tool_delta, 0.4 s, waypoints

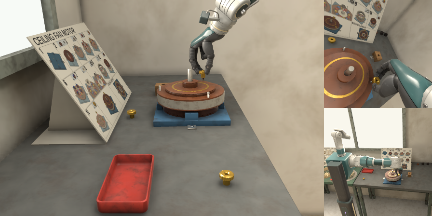R 122 217 938, 6 100 1, -68 3 73, 17, tips 15 32 124, 24 63 125, 6 64 125, -10 43 56, -22 41 51. Base. Camera 332, -1 34 94, 100 4 0

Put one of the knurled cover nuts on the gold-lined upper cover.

R500500510500500500486t500515495i499493498m500491496r500499500l500500500 B500500500
